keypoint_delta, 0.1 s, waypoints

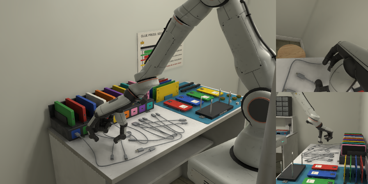R -135 527 903, -13 99 -11, -99 -13 -5, 35, tips 22 28 162, 22 105 163, 9 62 105, -14 57 94, -30 56 85. Base. Camera 572, -1 34 94, 100 2 0

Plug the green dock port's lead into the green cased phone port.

R500503494505498499526506500t502510493i502491493m500500500r500500500l499500500 B501499500
